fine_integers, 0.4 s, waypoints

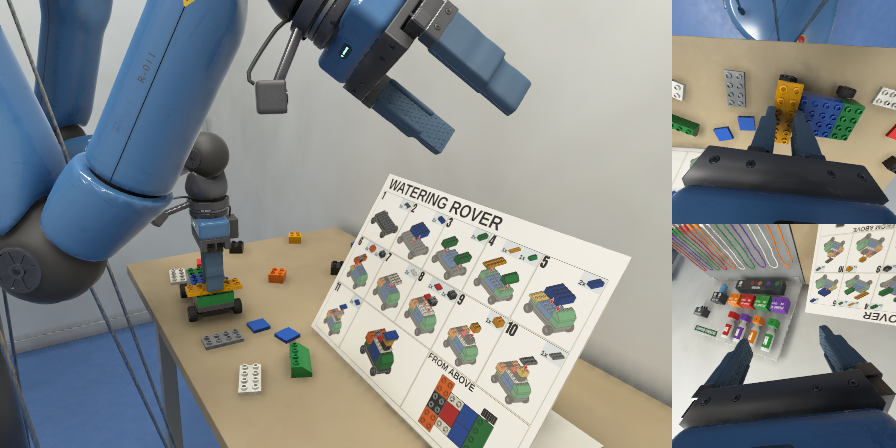R 551 -249 410, 81 -6 -58, -25 86 -44, 94. L 249 147 74, 0 0 -100, -39 92 0, 25. Base. Camera 432 -645 449, 4 95 -32, 100 -3 3
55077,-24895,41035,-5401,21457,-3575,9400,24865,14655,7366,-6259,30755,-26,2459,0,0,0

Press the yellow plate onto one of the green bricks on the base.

55134,-24865,41043,-5402,21458,-3575,9400,24875,14659,7010,-6356,30765,45,0,-12,5,-1
